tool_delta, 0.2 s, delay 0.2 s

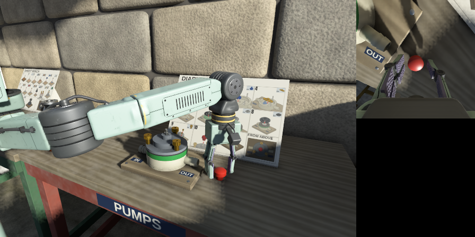R 119 335 518, 0 100 0, 98 0 20, 54. Base. Camera 372, 0 33 95, 100 1 0

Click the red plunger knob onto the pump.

R500500506 B500500500
